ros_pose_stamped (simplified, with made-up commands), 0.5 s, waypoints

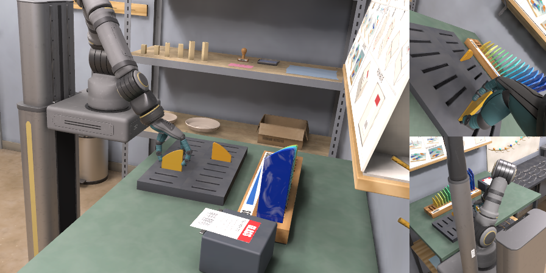R 370 -249 51, 0 0 -100, 99 15 0, 40, tips 13 12 105, 17 54 104, 3 74 106. Base. Camera 704 -1255 498, -23 91 -34, 96 27 8
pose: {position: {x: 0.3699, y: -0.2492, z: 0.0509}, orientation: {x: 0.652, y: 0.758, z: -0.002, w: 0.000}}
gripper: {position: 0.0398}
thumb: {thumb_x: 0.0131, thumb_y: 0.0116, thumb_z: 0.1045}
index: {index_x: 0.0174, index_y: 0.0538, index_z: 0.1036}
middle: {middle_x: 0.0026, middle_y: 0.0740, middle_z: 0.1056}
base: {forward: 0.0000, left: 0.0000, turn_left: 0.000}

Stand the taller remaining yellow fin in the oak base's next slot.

pose: {position: {x: 0.3929, y: -0.2344, z: 0.0841}, orientation: {x: 0.649, y: 0.761, z: 0.001, w: -0.002}}
gripper: {position: 0.0260}
thumb: {thumb_x: 0.0126, thumb_y: 0.0268, thumb_z: 0.1024}
index: {index_x: 0.0174, index_y: 0.0543, index_z: 0.1037}
middle: {middle_x: 0.0034, middle_y: 0.0595, middle_z: 0.1035}
base: {forward: 0.0009, left: 0.0001, turn_left: 0.000}
